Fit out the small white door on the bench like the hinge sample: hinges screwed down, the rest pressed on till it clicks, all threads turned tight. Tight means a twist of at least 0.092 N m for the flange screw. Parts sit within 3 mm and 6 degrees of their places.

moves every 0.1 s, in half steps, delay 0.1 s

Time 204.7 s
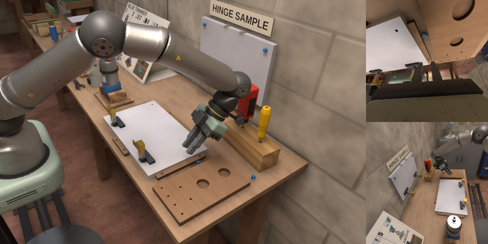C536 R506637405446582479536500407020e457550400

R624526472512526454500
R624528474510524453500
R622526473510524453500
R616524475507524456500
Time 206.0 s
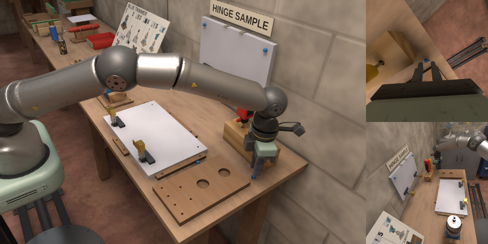C536 R553646395500600500503500400020e465565391

R500504500500502500500
R500512500502504499500
R500526500502506499500
R502536499500508500500
R501536502
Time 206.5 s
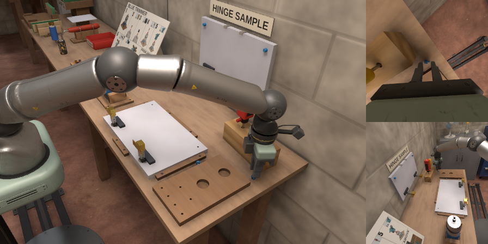C536 R553649395500600501501501400020e465566391

R500526500
R500516500
R500508500
hold
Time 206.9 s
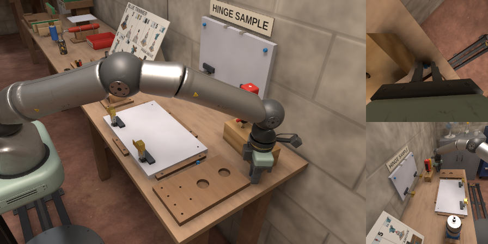C536 R553655395500600500499500400020e466569391

hold
R500504500500500500480
hold
hold
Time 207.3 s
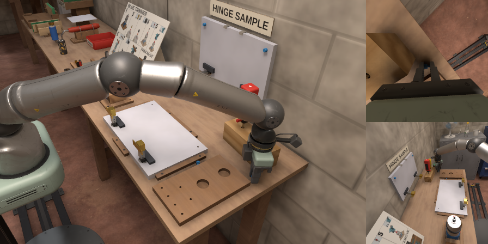C536 R553655395500600500498500400015e466569391

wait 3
R500500500
R499494503
R495476504500496500500
R488458508500490500500
R463460523500474500500
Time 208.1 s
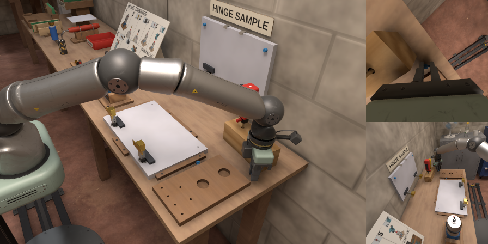C536 R552651395500600500501500400015e466567391

R435472540500454500500e456422489
R412484554500438500500
R402494559500430500500
R396498563501426502500
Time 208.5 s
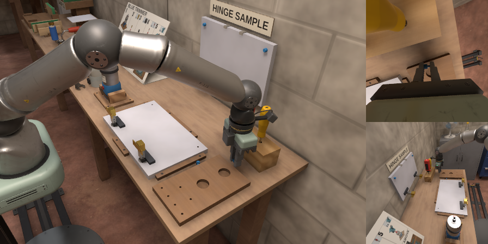C536 R537646405501600500538500407015e457552390

R395498566501426502500
R395500564501426502500
R395500564498426501500
R396500563500426500500e456460502
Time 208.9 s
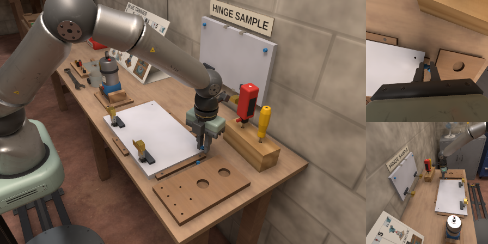C536 R514646419500600500582500443015e445537390

R397498565501426502500e460466500
R398498563501428502500e462470506
R400502562500430500500e465474509
R416508551500440500500
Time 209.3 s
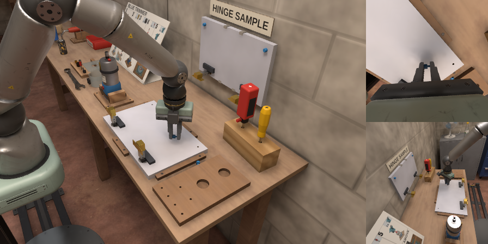C536 R491646433500600500600500496015e436529392

R440514536500456500500
R467520521501476502500
R488520508501492502500
R498514501
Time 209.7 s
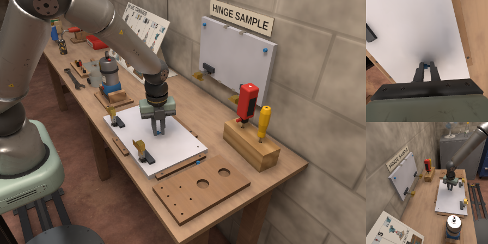C536 R480649440500600500597500524015e433527394

R500506500500500500500
R500502500
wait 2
R500502500500500500510
hold
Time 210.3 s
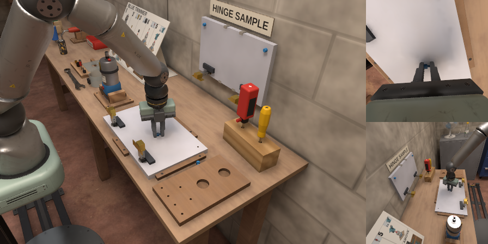C536 R479650440500600500597500524015e434528394

hold
hold
hold
hold
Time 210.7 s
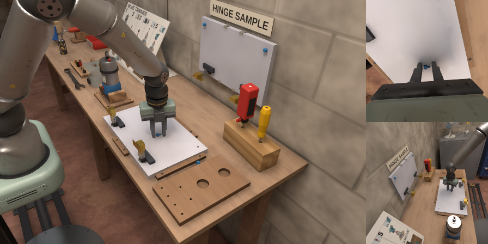C536 R480650440500600500597500524024e434528394

R500496500
R500490500500504500500
R500478500502514499500
R499472498504526501500
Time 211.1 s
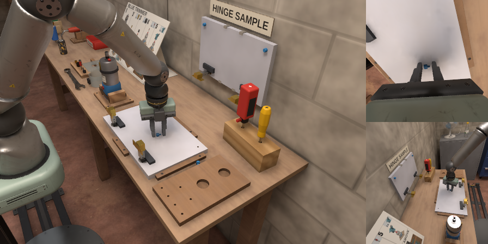C536 R480649440500600500597500523025e434527394

R497476499509546501500
R497486499513564500500
R497490499514574498500
R497492499516576497500
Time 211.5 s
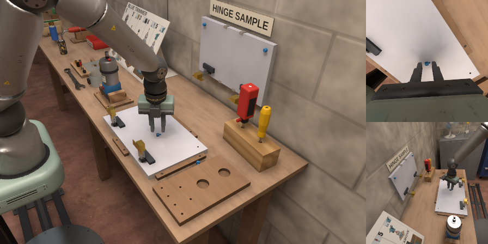C536 R479645439501600506599500490025e428524394

R496494499513576496500
R496492499512576492500
R496492501511574490500
R497492499510574491500
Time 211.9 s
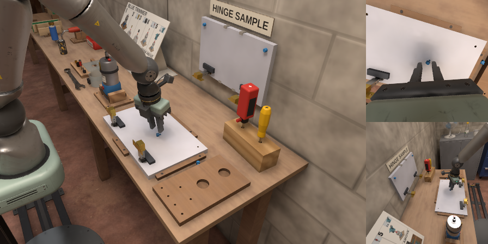C536 R478643439511598513577500436025e419519398

R497492499507570489500
R496492499505562490500
R497496499504542492500
R500498500501522496500
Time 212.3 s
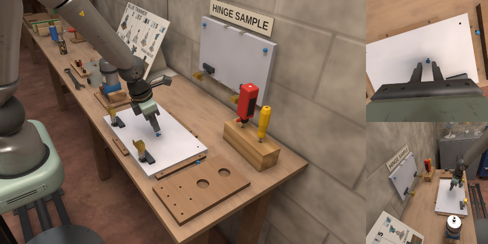C536 R477641439526596510535500406025e411515407

hold
R500500500500502500500
hold
hold
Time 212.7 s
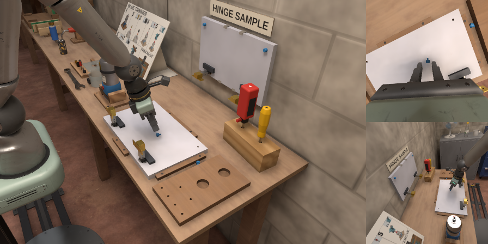C536 R477641439528596507525500403025e409515410

hold
R500504500
R499512498
R499526496
R501536496
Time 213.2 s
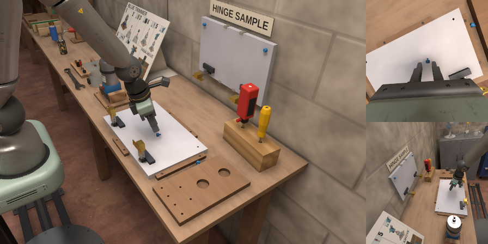C536 R477642439528596507525500403025e410515410

R502534499
R500528500
R497516499
R499506498
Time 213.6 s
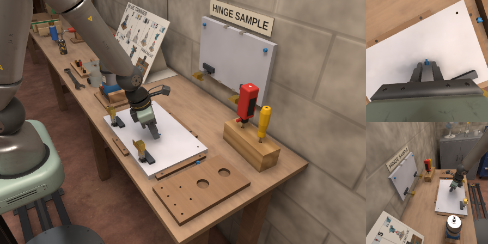C536 R477649439528596507525500403025e416517413

R500504500
hold
hold
R502504499501500502475
hold
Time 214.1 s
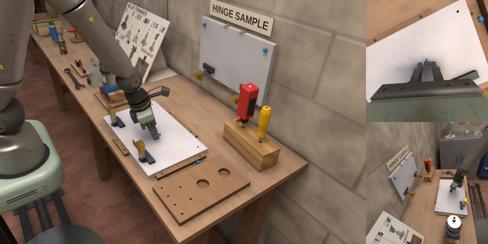C536 R477650439529596507525500403025e416517413

R500504500500500500500
hold
hold
hold
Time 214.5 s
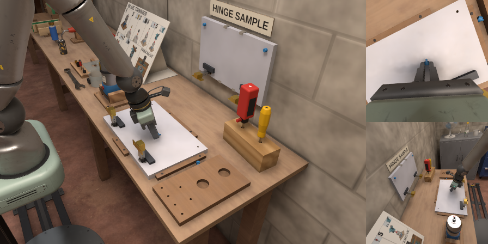C536 R477650438528596507525500403011e416518413

R501500502
R501494502
R502476499501498502500
R505460496498496507500
R516464493492486521500e514502458
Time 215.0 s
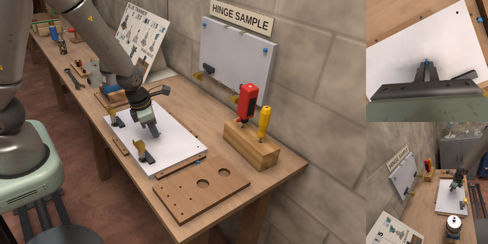C536 R477647439528596507526500403011e415517411

R530476490488472535500
R542488486481464546500
R544496486475458552500
R545504483471458552500
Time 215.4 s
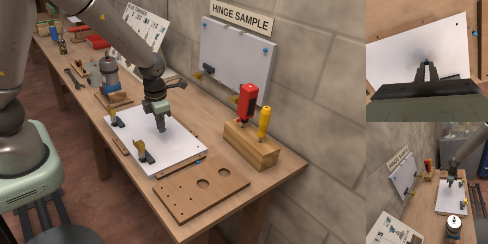C536 R483641436503600501543500410011e424521404

R544504481466458549500
R544504481460456545500
R546504481455456542500
R546502481452456539500
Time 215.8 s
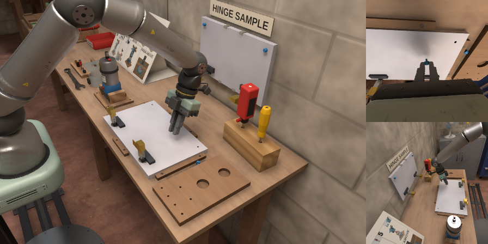C536 R494642432470591472570501428011e447538409

R546502481448456534500
R546502481446454528500
R547502483445454524500
R544504481445458520500e509574585
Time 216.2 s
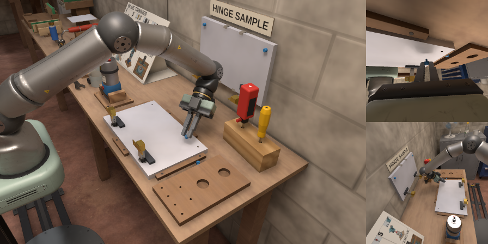C536 R504642428465563431589501455011e460559426

R539504485452464514500e495560588
R525504492466474507500e491538562
R513506496482486502500e495522529
R507508496
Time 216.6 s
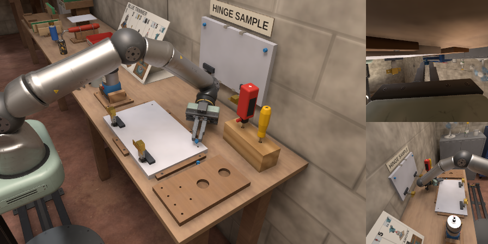C536 R512643426480532407598501479011e460572442

hold
hold
hold
hold
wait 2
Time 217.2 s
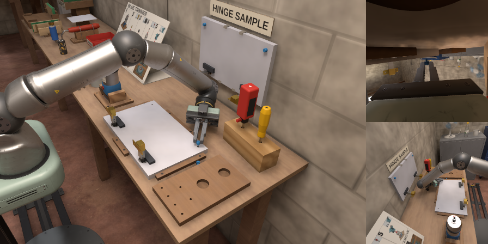C536 R513644425482529406598500481011e460574443

R499502498
hold
R499504496
R499508496
R501510497
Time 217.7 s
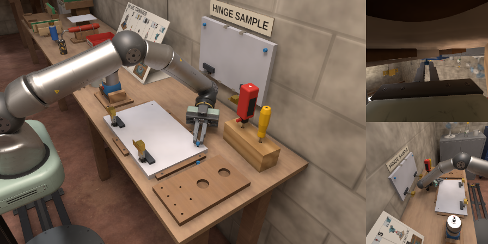C536 R513645425482529406598500481011e460574443

R502512499
R500514500
R500516500
R500518500
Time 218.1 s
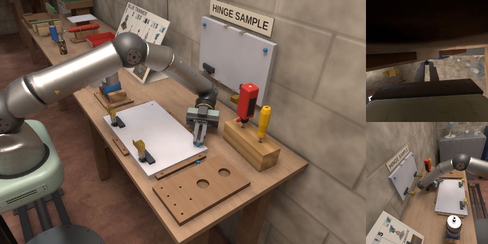C536 R513646425482528406598499481011e461575443

hold
R500518500
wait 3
R500514500
R500508500
